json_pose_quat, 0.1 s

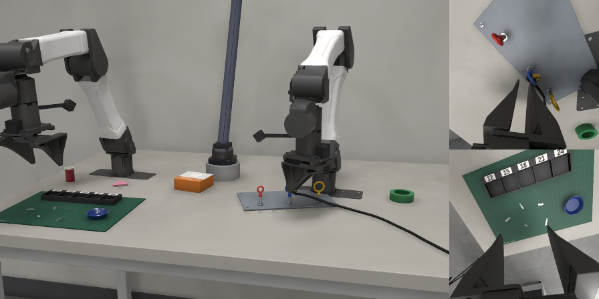R 399 -297 127, -5 2 -100, 2 100 2, 75. L 207 244 54, -1 0 -100, -90 43 1, 17. Camera 1313 450 403, -92 -31 -22, -32 95 -1
{"right": {"position": [0.399, -0.297, 0.127], "rotation": [0.025, -0.008, -1.000, -0.008], "gripper": 0.075}, "left": {"position": [0.207, 0.244, 0.054], "rotation": [0.003, 0.533, -0.846, -0.005], "gripper": 0.017}}

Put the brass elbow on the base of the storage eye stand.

{"left": {"position": [0.208, 0.244, 0.060]}}
